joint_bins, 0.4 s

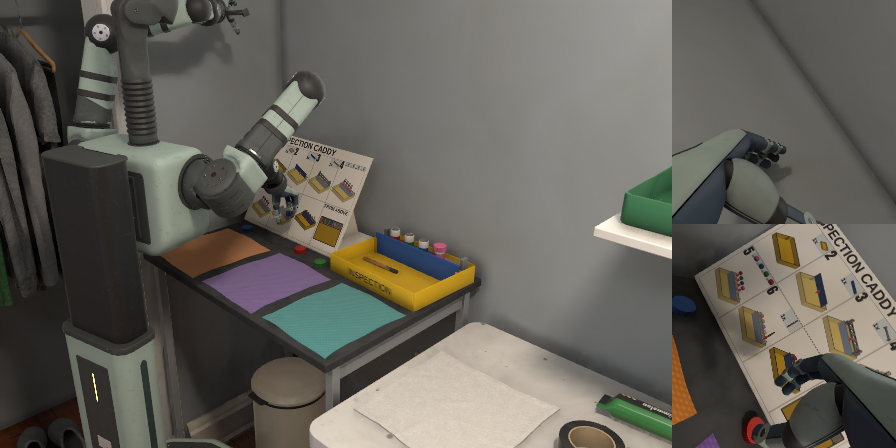R joints 130 13 49 129 54 24 16, 451 -83 107, 3 1 -100, 100 3 3, 44, tips 12 11 105, 20 68 105, 6 68 105, -8 34 55. L joints 169 2 52 78 76 8 9, 546 138 630, 79 18 -58, -44 -49 -75, 80, tips 12 7 104, 18 -85 106, 3 -86 105, -11 -86 102. Torso joints 734. Base. Camera -872 -1075 757, 79 49 -38, 53 -85 0

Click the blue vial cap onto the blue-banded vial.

115 87 140 88 132 114 140 138 128 128 128 128 128 128 128 128 128 128 128 128 128 128 128 128 128 128 128 252 128 128 128 128 128 128 128 128 128 128 128 128 128 128 128 128
